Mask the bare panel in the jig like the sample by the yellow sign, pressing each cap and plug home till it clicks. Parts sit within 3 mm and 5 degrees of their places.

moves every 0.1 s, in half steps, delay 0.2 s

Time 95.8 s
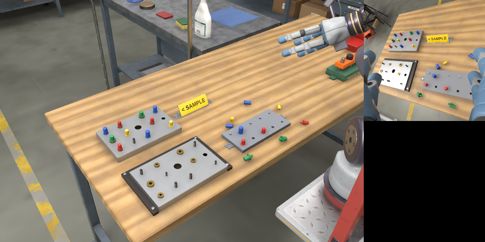C538 R580608466421553530555540573126t518426647i518574647m482574647r482426647e617548357

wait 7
E510500
E533501
E560502
E574502
E565502
hold
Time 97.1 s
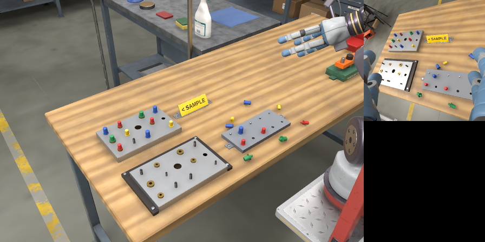C538 R580608466421553530555540573126t518426647i518574647m482574647r482426647e617548357

hold
hold
hold
hold
hold
hold
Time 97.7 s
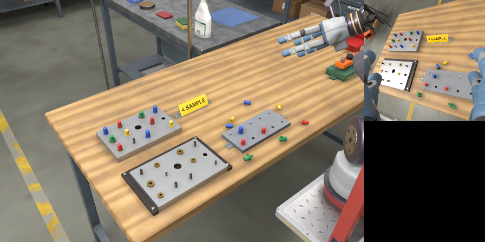C538 R580608466421553530555540573126t518426647i518574647m482574647r482426647e617548357

Rt500488494i500512494m500495500r500505500
Rt500478487i500523487m500483504r500517504
Rt500478486i500524485m500473506r500527506
Rt500487490i500519487m500473504r500527504
Rm500473502r500527502
Ri500505496m500476499r500524499
Rm500481498r500519498
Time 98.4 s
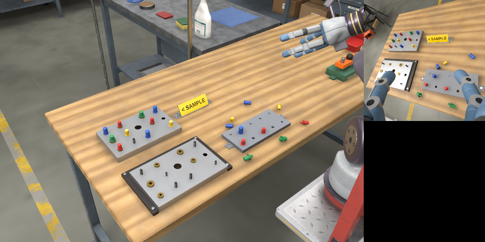C538 R580608466421553530555540573126t518403632i518599632m482549652r482451652e617548357

Rm500487497r500513497
Rm500491496r500509496
Rm500494496r500506496
hold
Rm500499499r500501499
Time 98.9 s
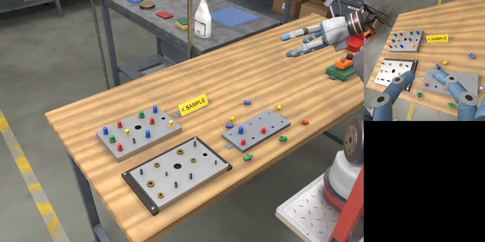C538 R580608466421553530555540573126t518402631i518604628m482521649r482479649e617548357

R499502501t500502502i500502498
R498510511503496500500
R496524523503490500500t500502502
R492546541503484500500t500502502
R489566554504478501500
R488582564507476501500t500500501
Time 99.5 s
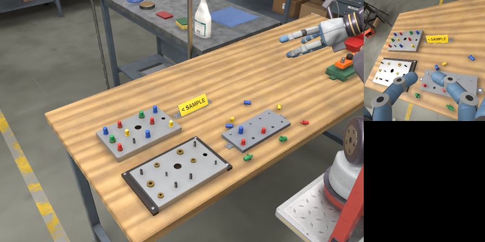C538 R580611468420553528553539576126t518403633i518605627m482518646r482482646e618546362

R487590566510476501500t500499499
R485594567511478499500t500498498
R487596566514478499500t500497498
R486594563518480500500t500499500
R486594563523480499500
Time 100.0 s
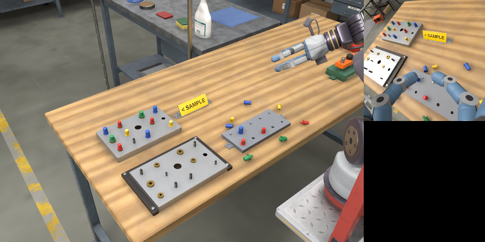C538 R576631484415551515535533587126t518403633i518605627m482518646r482482646e624538403

R485594562524480497500t500498498
R483594560527482497500t500496497
R486588555527484497500t500497498
R488578546524486497500t500498498
R489562536518488498500t500497497
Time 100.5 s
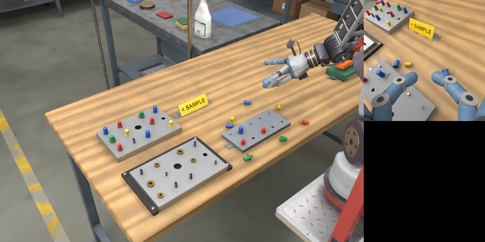C538 R572656500414549508518515597126t518400631i518605627m482518646r482482646e625546444

R491544525513492498500t500498498
R495524512507496498500
hold
R500500500
hold
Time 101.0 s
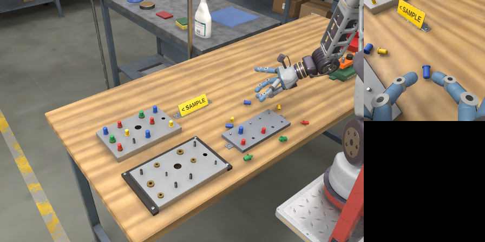C538 R569671508414550507509500600126t518396628i518605627m482518646r482482646e624555462

R499502501
R490514502
R482528505500502500500
R479532505
R483528504
R489520501
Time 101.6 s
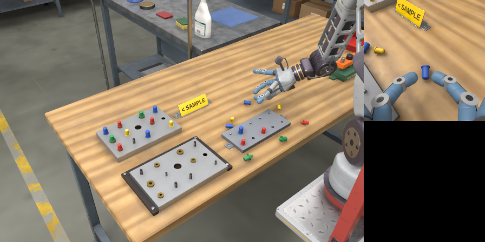C538 R567674509414550508509500600126t518396628i518605627m482518646r482482646e623557465

R493514499
hold
R499502501
hold
hold
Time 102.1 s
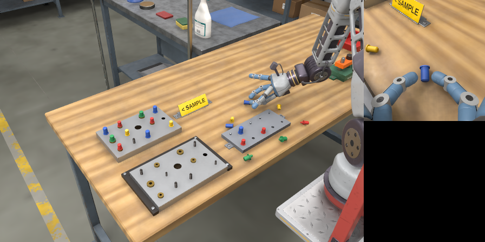C538 R565679509414550508510500600126t518396628i518605627m482518646r482482646e621560469

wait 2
R497502500
R497504500
R497506500
hold
R499504501
R500504500
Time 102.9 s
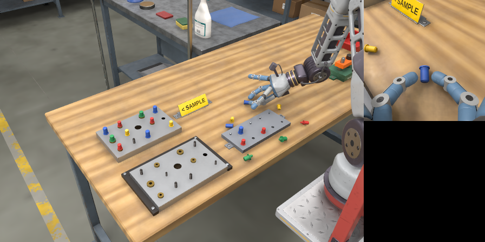C538 R564680510414550508510500600126t518396628i518605627m482518646r482482646e620561469

R499506499
R499506499
R497506500
R499504501
R499504501
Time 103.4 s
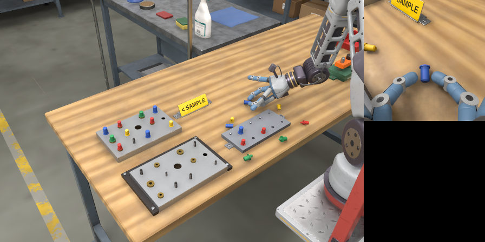C538 R564681510414550508509500600126t518396628i518605627m482518646r482482646e620561470

R499504501
R497504500
R497504500
R499504499
R499504499
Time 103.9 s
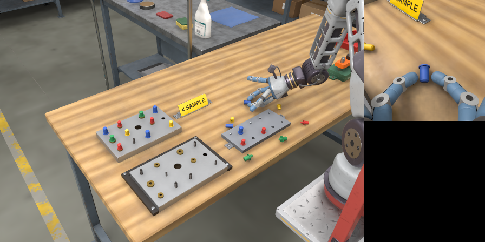C538 R563682510414550508510500600126t518396628i518605627m482518646r482482646e620562471

R497504500
R497506500
R500500500
hold
Rr500500501
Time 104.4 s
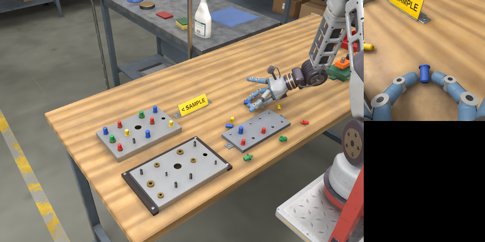C538 R563683510414550508510500600126t518396628i518605627m482518646r482482646e619563472

hold
hold
hold
R501500501r500500499
R501498501r500499499
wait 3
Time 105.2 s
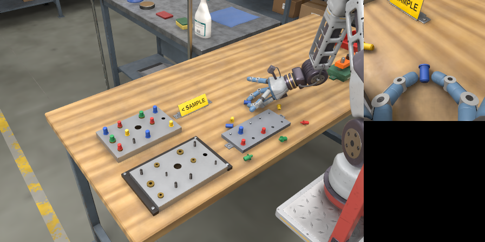C538 R563682510414550508510500600126t518396628i518605627m482518646r482482646e620563472

Rm500496501r500504501
hold
Rm500495500r500504501
Rm500493499r500506499
Rm500493498r500506499
Rm500493498r500507498
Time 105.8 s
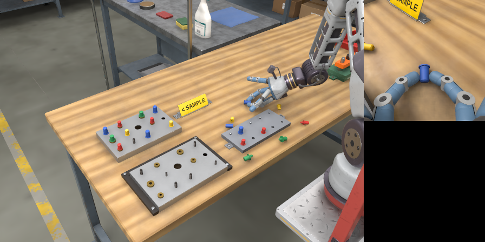C538 R563682510414550508510500600126t518396628i518605627m482514647r482485647e620563472

Rm500493498
hold
hold
R500492500
R499482499501498499500
R492474491507488493500
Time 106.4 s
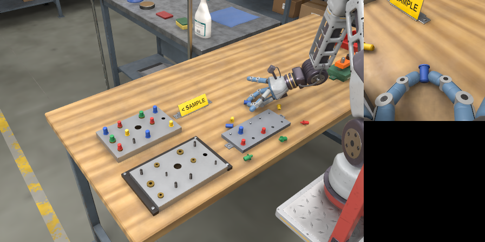C538 R563682510414550508510500600126t518396628i518605627m482512647r482486647e620563472

R486474480512474487500
R480476471517462481500
R477480466521454476500
R475482462524450473500
R474486460524450473500
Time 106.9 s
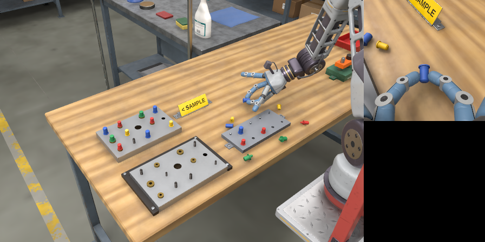C538 R560676505419559496488490599126t518396628i518605627m482512647r482486647e617557464

R474488460524450473500
R474490460527450473500
R477490460527448473500
R478492459528448474500
R479492460528450474500
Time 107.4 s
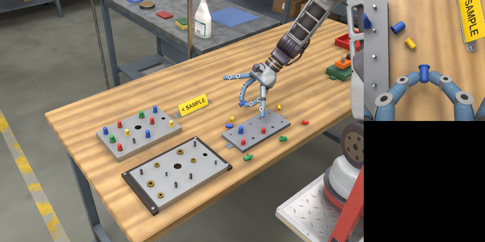C538 R554674494442579481442477578126t518396628i518605627m482512647r482486647e609550452

R478492459528450477500
R479494460528450477500
R481496459530448479500
R482496460530448481500
R482498460529448483500
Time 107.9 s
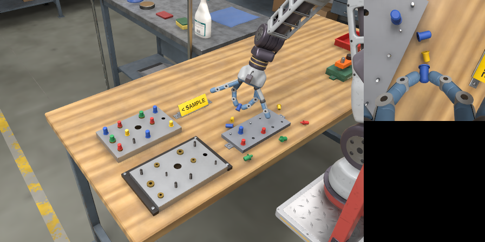C538 R550672483470594483410478537126t518396628i518605627m482512647r482486647e603546439

R484496458529448483500
R485496460530446484500
R487496461529446486500
R487498461528446487500
R485498463528446490500
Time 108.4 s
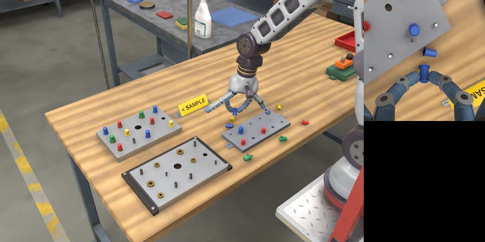C538 R546672473489599501402489485126t518396628i518605627m482512647r482486647e601543427

R485498463528444493500
R485498463528444493500
R485498463527444494500
R485498463525442496500
R484496461524442497500
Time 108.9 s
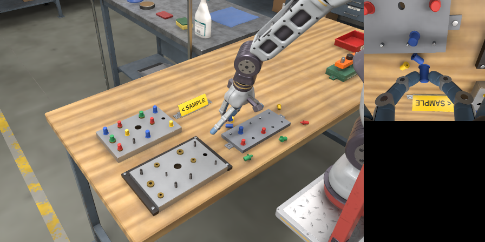C538 R542671464492597522421507439126t518396628i518605627m482512647r482486647e602541417

R481496459521442500500
R476496452519442503500
R467494438512440511500
R456494426507442517500
R449494414496450523500
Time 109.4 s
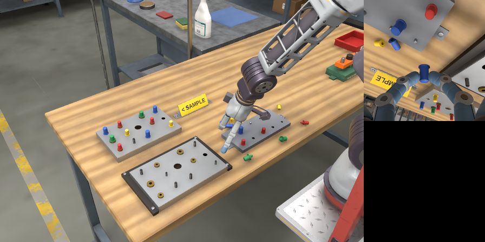C538 R536670453476591533463523410126t518396628i518605627m482512647r482486647e606539411

R442496405486456525500
R449496416484466521500
R458500433484474515500
R464502441484478512500
R461502441485474511500
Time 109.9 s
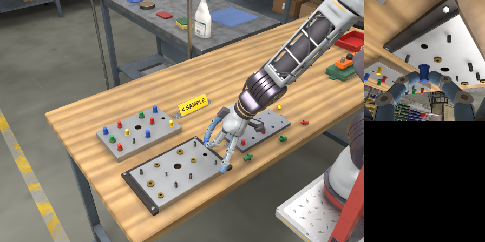C538 R523668430450586513498513401126t518396628i518605627m482512647r482486647e609539408

R457504434486464509500
R457508437489460506500
R466512454493466502500
R480512474497478500500
R491506489499490501500
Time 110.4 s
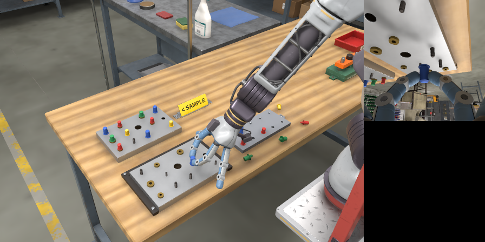C538 R512669413444582488525503403126t518396628i518605627m482512647r482486647e601540409

hold
hold
R504502501499500499500
R507506501497500497500
R504510501
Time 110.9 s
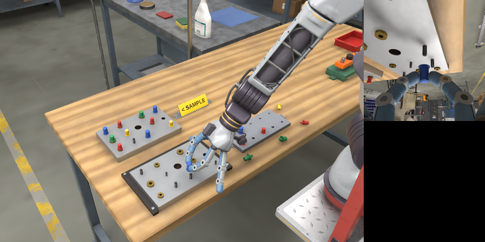C538 R510670411445582483532502405126t518396628i518605627m482512647r482486647e597541410

R501516501
R500518500
R500518500
R500514500
R500510500
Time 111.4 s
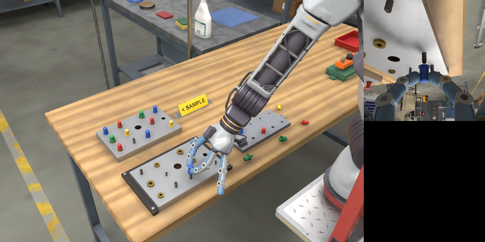C538 R511674411446582482532500405126t518396628i518605627m482512647r482486647e594542411

R500504500
hold
hold
R500506500
R500512500
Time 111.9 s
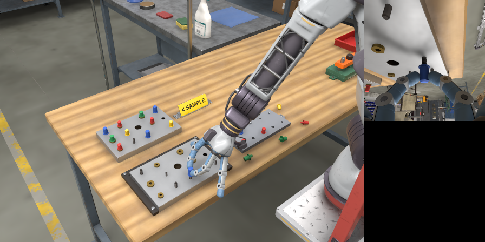C538 R511676411446582482532500405126t518396628i518605627m482512647r482486647e592543411

R500516500
R500514500
R500512500
R500506500
R500504500
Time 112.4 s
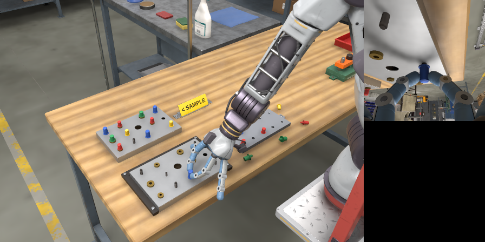C538 R511679411446582482532500405126t518396628i518605627m482512647r482486647e589544412

hold
hold
hold
Rm500504500r500495500
Rm500504499r500496499
Rm500504499r500496499
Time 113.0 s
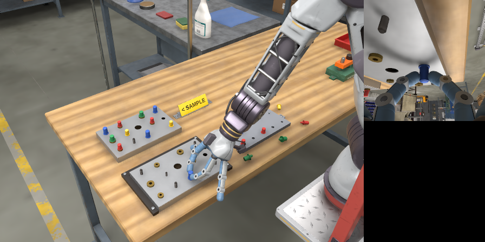C538 R511680411446582482532500405126t518396628i518605627m482512647r482486647e587544412

Rm500505500
Rm500503500r500499500
Rm500501500
hold
Rr500501500
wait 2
R499486501499500499500t500504502i500498501
R499476504496500499500
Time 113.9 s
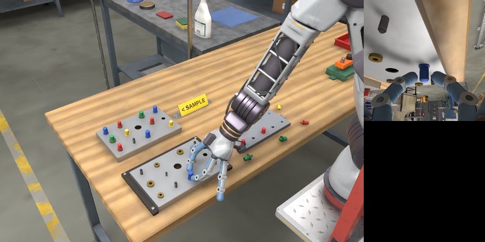C538 R511680411446582482532500405126t518396628i518605627m482518647r482482647e587544412

R496474510493500499500t500504502
R495484517490500496500i500502498
R495494520493500496500
R495502517496500499500
R498506509
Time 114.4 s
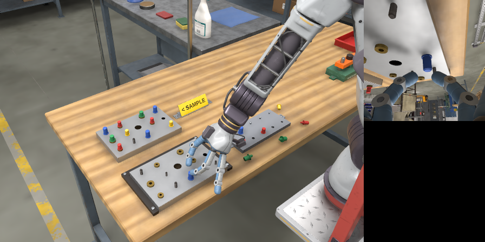C538 R511675413447582478532495405126t518401631i518600632m482518647r482482647e591543413

R500508503
R500510500
R500512500
R500514500
R500518500m500501502
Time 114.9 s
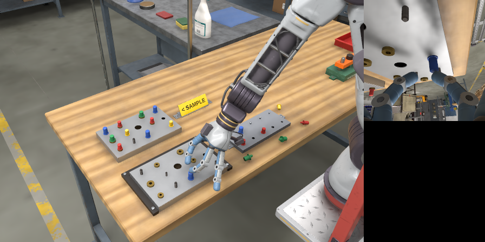C538 R510676415447582476532493406126t518402631i518601631m482518646r482482647e589544415

R503522500
R503524500m500502504
Rm500500504
R501522501m500499504
hold
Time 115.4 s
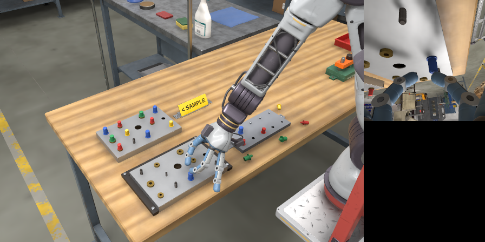C538 R510677415446580475532493406126t518402631i518601631m482517645r482482647e588544416

Rm500500504
R500520503t500501501i500504496m500498502
R500506500503500497500m500499502
R501490501503502500500t500501501m500501502
R512474505508514500500t500501501i500504496m500503501
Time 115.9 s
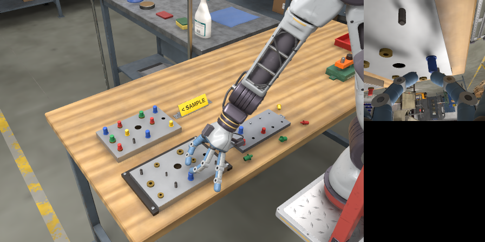C538 R510677415446580475533492406126t518402632i518601631m482516646r482482647e588544416

R525462511518526498500t500501501
R541466523532530491500t500501501i500504496m500501499
R549474536543528485500t500500501i500504496
R555482541544528478500i500504496
R557488541540530474500t500498499i500504496
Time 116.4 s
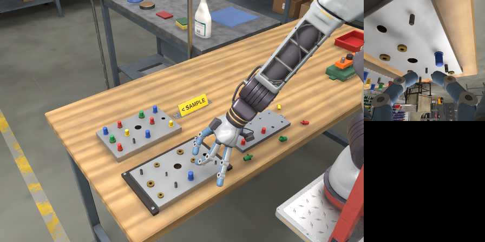C538 R516670419446584497516507401126t518403633i518602630m482518647r482482647e601540409

R554492535524540473500t500496497
R544496529507552477500t500496497
R535498524493562481500t500496497i500502498
R529500521485564484500t500497497
R524500519481562485500
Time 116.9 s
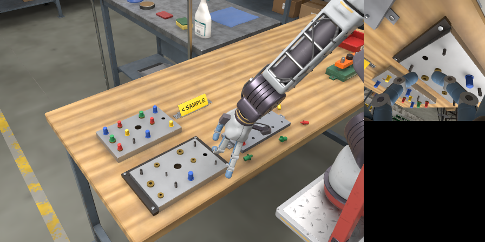C538 R530667429471590531484528405126t518399630i518604628m482518647r482482647e610538405

R521500519477562487500t500500499i500501499
R520498520475560489500t500501501
R520500520474560490500
R517500520471560493500t500502502
R517500520470558495500t500501500
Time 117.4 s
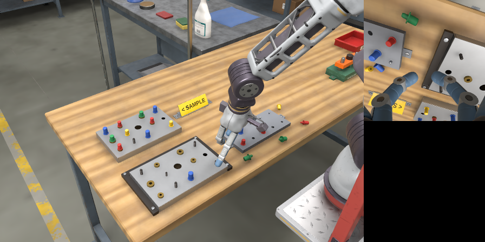C538 R538667434498598521437515424126t518397629i518605627m482518647r482482647e605539407

R517500523469558496500t500499499
R517502523467558498500t500500499
R516502525467558498500t500501501
R516504525467556500500
R517504526466556502500t500502501
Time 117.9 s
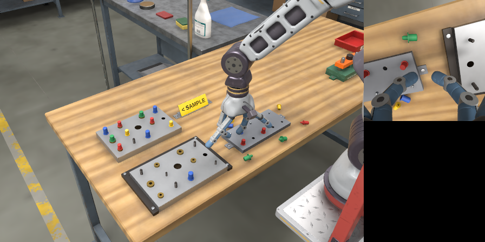C538 R542667439505599491406502465126t518398629i518605627m482518647r482482647e601540414

R518504524468558503500t500499500
R518506524468558506500t500499500
R520506523468556506500t500500499
R518508524471554506500t500499499
R515510522473548506500t500500499
